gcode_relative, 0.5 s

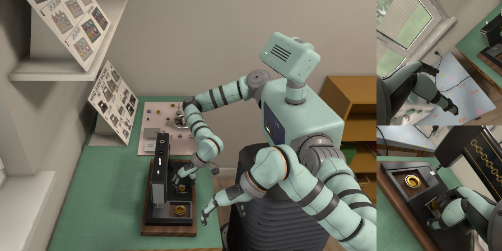R 444 7 71, 0 0 -100, 100 3 0, 41, tips 13 13 105, 21 68 105, 6 66 105. L 414 363 343, 0 0 -100, -100 0 0, 81, tips 13 10 103, 18 -89 104, 3 -90 105. Base. Camera 604 809 966, -16 -79 -59, -98 18 3

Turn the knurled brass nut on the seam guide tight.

T1 G91 G1 X-15.1 Y-11.4 Z-0.4 A0.0 B0.0 C0.0 S38.5
T1 M100 (index) -0.9 -3.2 0.2
T2 G91 G1 X0.0 Y-0.4 Z0.1
